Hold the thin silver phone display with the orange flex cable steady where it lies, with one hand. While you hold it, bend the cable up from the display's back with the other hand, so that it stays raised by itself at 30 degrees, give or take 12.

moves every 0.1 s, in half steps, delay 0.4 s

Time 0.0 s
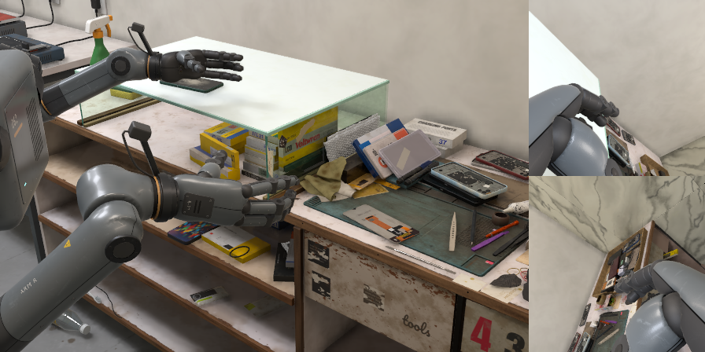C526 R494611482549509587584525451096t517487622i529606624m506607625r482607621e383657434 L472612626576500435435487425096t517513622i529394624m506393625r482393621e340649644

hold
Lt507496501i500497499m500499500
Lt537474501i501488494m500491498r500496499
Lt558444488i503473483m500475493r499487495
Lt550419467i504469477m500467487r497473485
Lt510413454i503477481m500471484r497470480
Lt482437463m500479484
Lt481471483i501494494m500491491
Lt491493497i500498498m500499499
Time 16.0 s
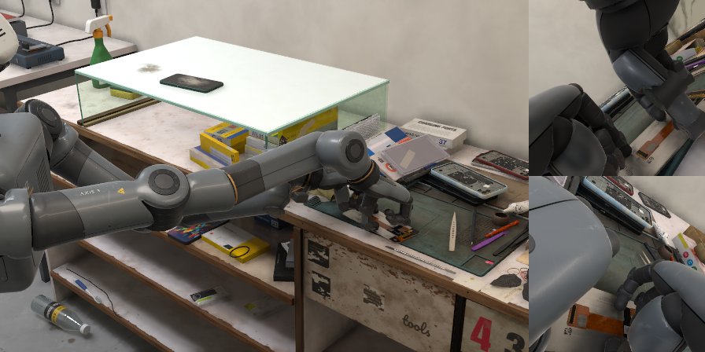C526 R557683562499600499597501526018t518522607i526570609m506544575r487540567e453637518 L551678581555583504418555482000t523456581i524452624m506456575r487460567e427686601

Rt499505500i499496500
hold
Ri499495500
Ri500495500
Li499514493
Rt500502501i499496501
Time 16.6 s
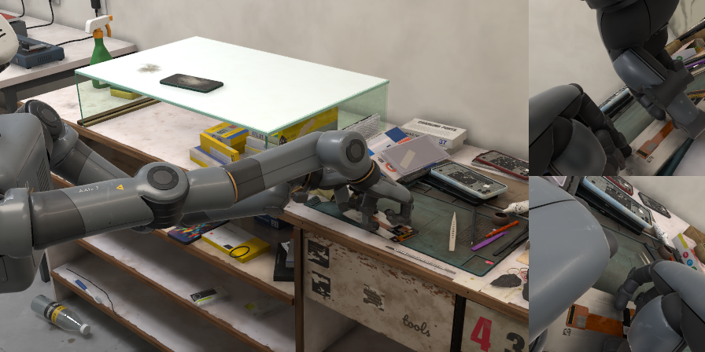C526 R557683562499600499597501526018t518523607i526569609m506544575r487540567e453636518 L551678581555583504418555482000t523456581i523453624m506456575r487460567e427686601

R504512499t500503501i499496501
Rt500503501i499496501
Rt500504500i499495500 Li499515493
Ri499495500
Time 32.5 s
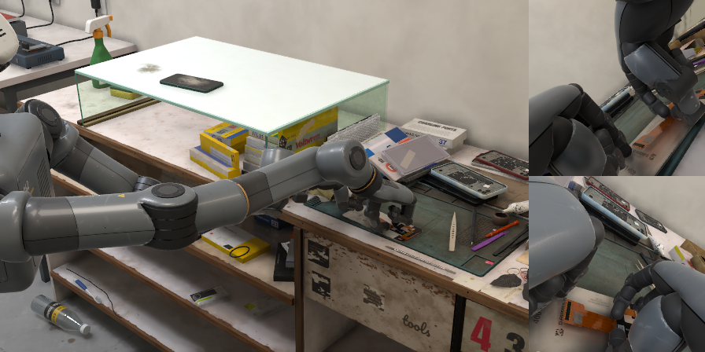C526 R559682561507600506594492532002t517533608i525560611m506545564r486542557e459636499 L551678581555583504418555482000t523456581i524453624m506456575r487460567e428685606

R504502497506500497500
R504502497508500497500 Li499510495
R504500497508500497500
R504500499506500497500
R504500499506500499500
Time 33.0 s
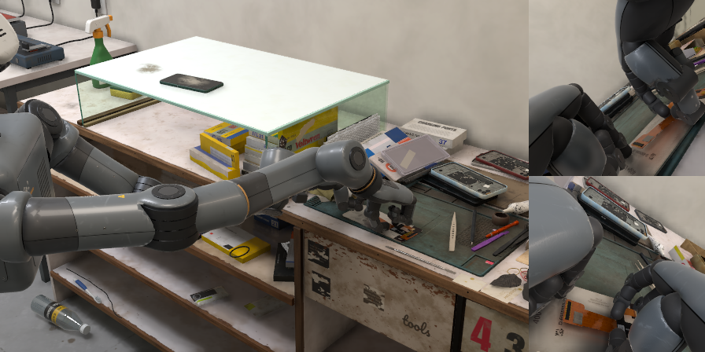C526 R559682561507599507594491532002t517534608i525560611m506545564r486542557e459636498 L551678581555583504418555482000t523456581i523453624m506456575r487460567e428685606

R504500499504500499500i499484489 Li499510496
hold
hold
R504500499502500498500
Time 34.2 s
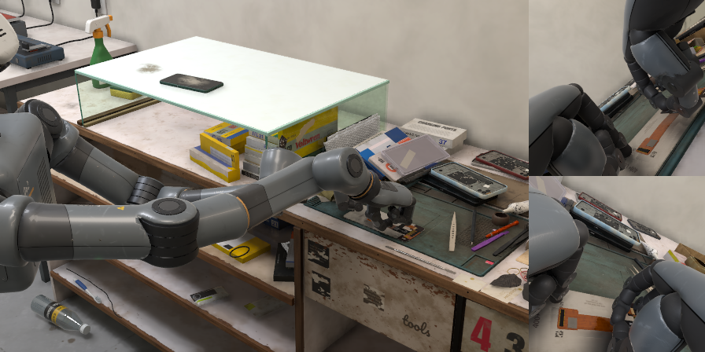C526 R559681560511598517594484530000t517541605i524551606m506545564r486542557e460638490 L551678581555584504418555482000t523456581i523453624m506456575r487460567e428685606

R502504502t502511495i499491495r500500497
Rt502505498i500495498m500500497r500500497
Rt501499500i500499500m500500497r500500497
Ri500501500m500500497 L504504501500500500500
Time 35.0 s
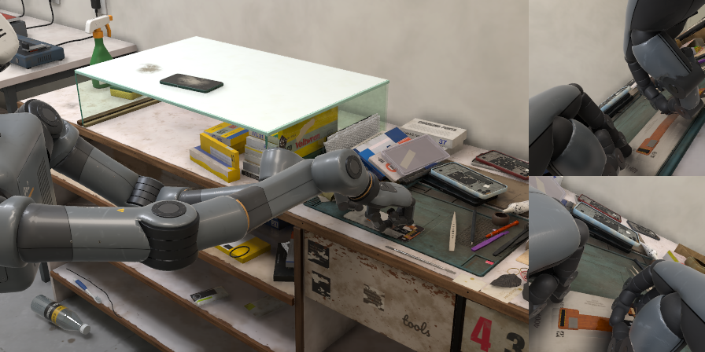C526 R559681561512598518594483530000t516540607i524550608m506544569r487541561e460639489 L551678581555583504418555482000t523456581i523453624m506456575r487460567e428685606

Li499506497
R500500502496498503500t500496501i500504501m500500502r500500502 L500508500
R501498504492496503500t500490502i501512501m500500505r500499504 L500510500
R501498506491496505500t500487501i501515501m500500506r500499505 L502512500
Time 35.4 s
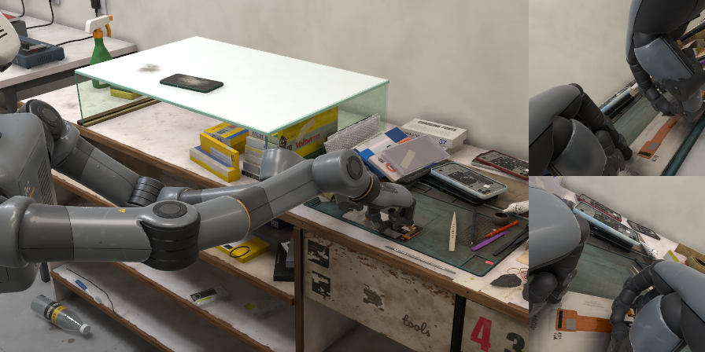C526 R560681561512598518594483530000t516540607i524551608m506544568r487541560e460639489 L551678581555583504419555482000t523457581i523456623m506456575r487460567e428685606

R501502508489496506500t500489501 L502514500
R501502510487494506500t500494500r500500502
R501504508485494506500t501499500i500501500 L502516500i500506497
R501508506487494506500t501500499 Li500505498
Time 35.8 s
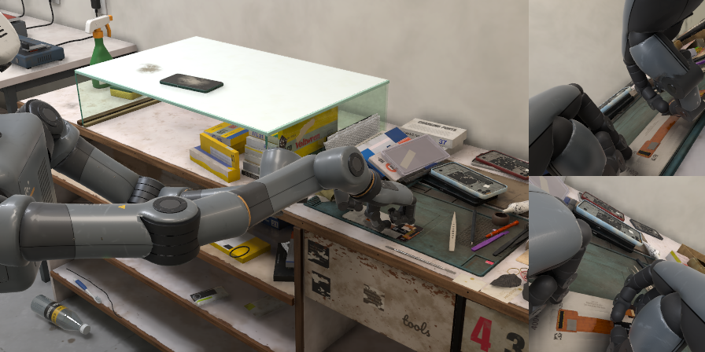C526 R560681561510598515593486533001t516534608i525559609m506543572r487541564e460638491 L551678581555583504419555482000t523458581i523456623m506456575r487460567e427685606

R501510506493496505500
R503510504496498503500 Li500504498
R502512502 L502516502
R502510500498500500500
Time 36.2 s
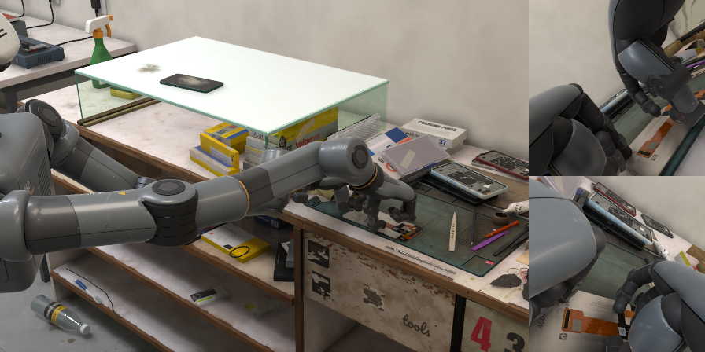C526 R559681562505600506592493537012t517526608i526567609m506544574r487540566e459635500 L551678581556583504419556482000t523457581i523455623m506456575r487460567e427685606

R502510500 Li500504498
hold
hold
Rt500503501i500496500
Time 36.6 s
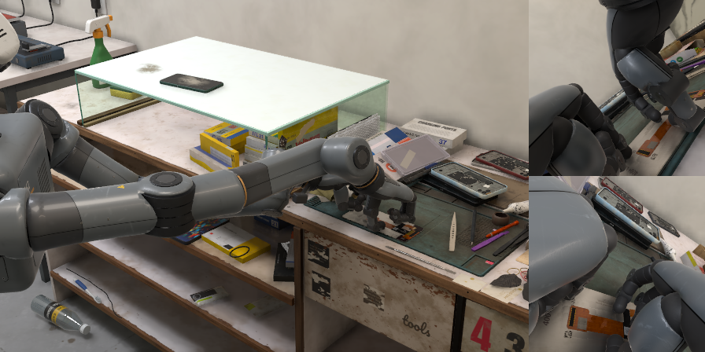C526 R559682563503600503592496539012t517526607i526567609m506544574r487540566e457635507 L551678581556583504419556482000t523457581i523455623m506456575r487460567e427685606

Rt500504501i500495500
Ri500495500
Ri500495500 Li500504498
Ri500495500 Li500503498
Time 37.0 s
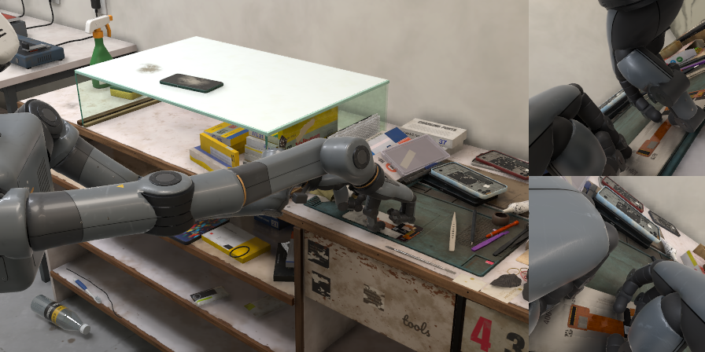C526 R559683563503600503592496539012t518527607i526566609m506544574r487540566e457635508 L551678581556583504419556482000t523457581i523455623m506456575r487460567e427685606

Rt500502501i500495500
Rt500502501i500500499
Rt500503500
Rt499504500 Li500503498
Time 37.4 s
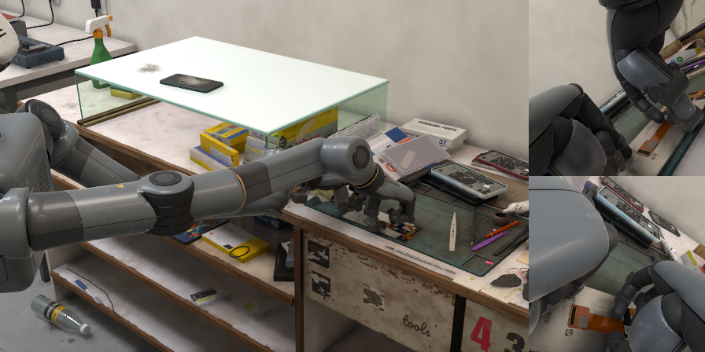C526 R559683563503600503592496539005t518530607i525560609m506544574r487540566e457635508 L551678581556583504419556482000t523457581i523455623m506456575r487460567e427685606

Rt500499500i500498499 Li500502498
Rt500502499i499495498m500500499r500500499
Rm500500498r500500498 Li500502499
Rm500500497r500500497 Li500501499
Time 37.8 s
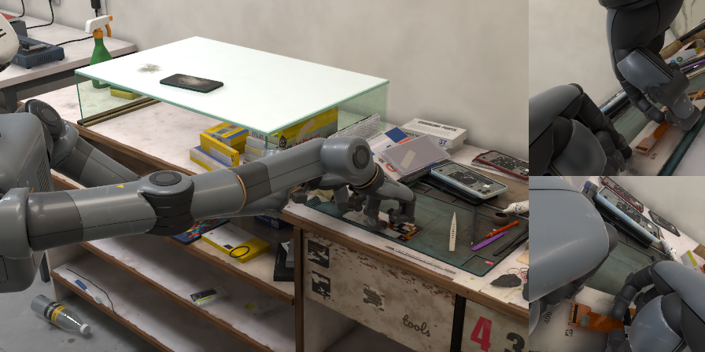C526 R559683563503600503592496539002t518533607i525559609m506544574r487540566e457635508 L551678581556583504419556482000t523457581i523455623m506456575r487460567e427685606

hold
Li500500499
Li500500499
Li500499500
Li500498500
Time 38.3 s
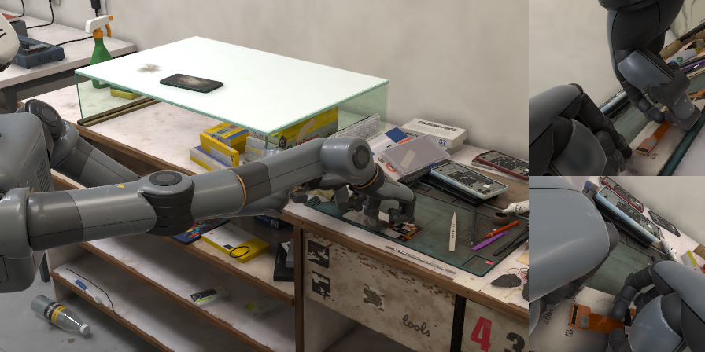C526 R559683563503600503592496539002t517532606i525559609m506544573r487540565e457635508 L551678581556583504419556482000t523457581i523455623m506456575r487460567e427685606

Rm500500499r500501499 Li500498500
Li500497500
R502506500 Li500497500
R502504500 Li500496501
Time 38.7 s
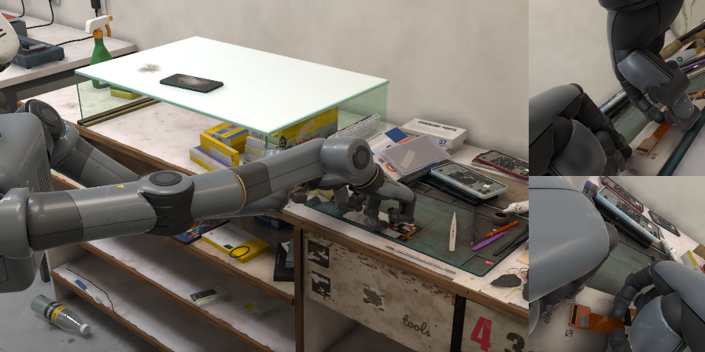C526 R559683563503600503592496539002t517532606i525558609m506544571r487540563e457635508 L551678581556583504419555482000t523457581i523454623m506456575r487460567e427685606

R504502501 Li500494501
R504500501
Li501494501
Li501494501
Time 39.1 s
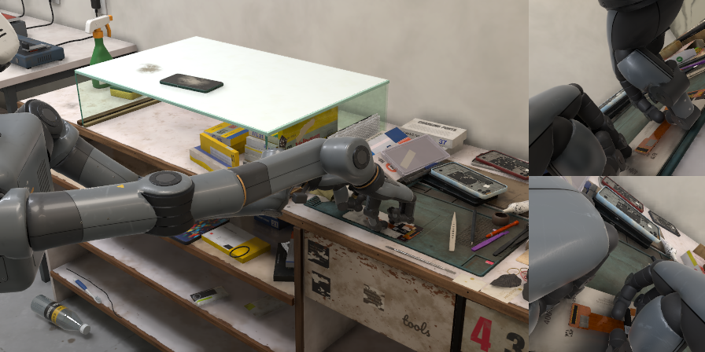C526 R559683563503600503592496539002t517533606i525559609m506544571r487541563e457635508 L551678581556583504419555482000t523457581i523454623m506456575r487460567e427685606

Li501494501
Li501493501
hold
R500504500t501503499
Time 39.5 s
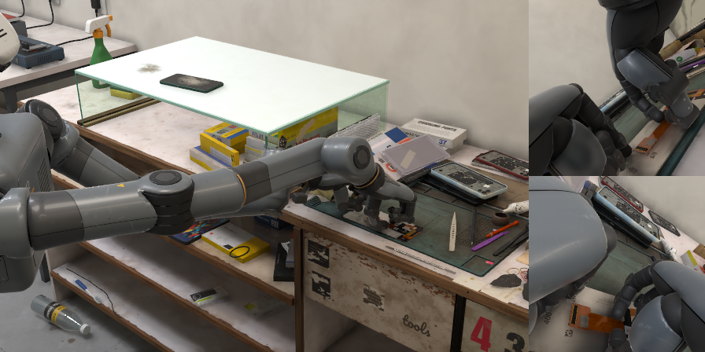C526 R559683563503600503592496539002t517533607i525558609m506544571r487541563e457635509 L551678581556583504419555482000t523457581i524453624m506456575r487460567e427685606

R500506500t501504499i500495498
Rm500500499 Li501493501
Rt501504499i500494497r500500499
Rt501505498i500493496m500500499
L504514499
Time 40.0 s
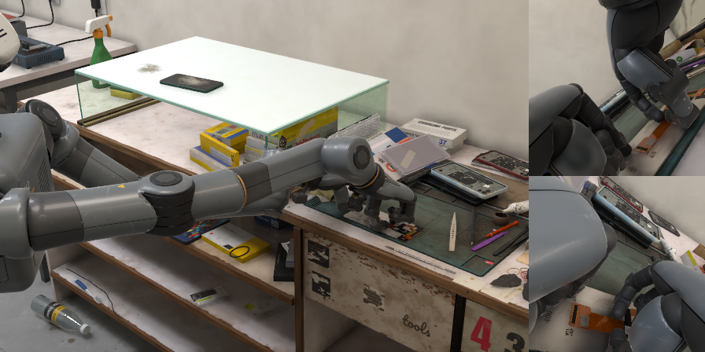C526 R559683563503600503592496539002t517533607i525559609m506544571r487541563e457635508 L551678581556583504419555482000t523456581i524452624m506456575r487460567e427685606

Rt501506498i499492496m500500498r500500499
hold
Rt501507497i499491495r500500498 L504514501
R502506502
Rt501509496i499489494m500501499
R502504502
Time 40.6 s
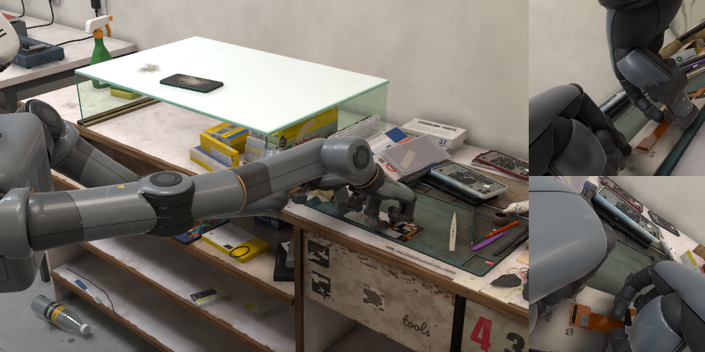C526 R559683563503600503592496539001t517533607i525559609m506544568r487541561e457635508 L551678581556583504419555482000t523456581i524451624m506456575r487460567e427685606

R502502500
R502500500t502511495i499488493m500500498r500501499
R502498500
R502496502t502512494i499487492r500501498
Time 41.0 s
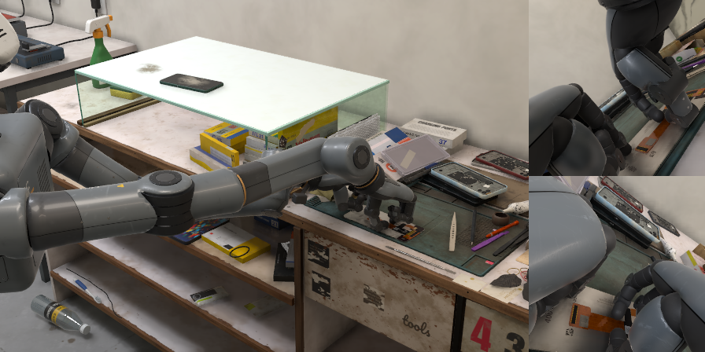C526 R559683563503600503592496539001t517534607i525558609m506544567r487541560e457635508 L551678581556583504419555482000t523456581i524451624m506456575r487460567e427685606

R502494502
Rt502513493i499486491m500500499
hold
hold
